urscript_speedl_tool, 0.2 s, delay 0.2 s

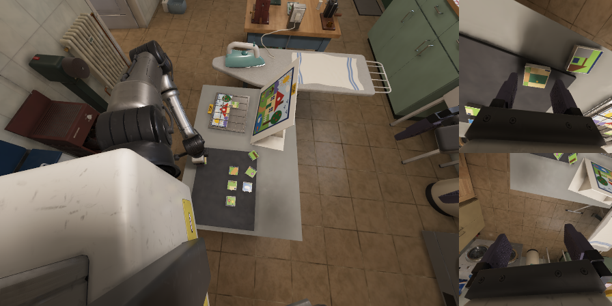R 317 225 73, 0 100 0, -26 0 97, 94. L -150 762 265, 0 100 0, -9 0 100, 60. Base. Head 75 69. Camera 813, 0 93 36, 100 0 0

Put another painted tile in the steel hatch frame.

speedl(in_tool([0.000, 0.000, 0.000, 0.00, 0.00, 0.00]), a=5) # right
rq_move(0) # right
speedl(in_tool([-0.002, 0.004, 0.050, 0.00, 0.00, 0.00]), a=5) # left
rq_move(92) # left
set_base([0.000, 0.000, 0.00])
set_head([0.00, 0.00])
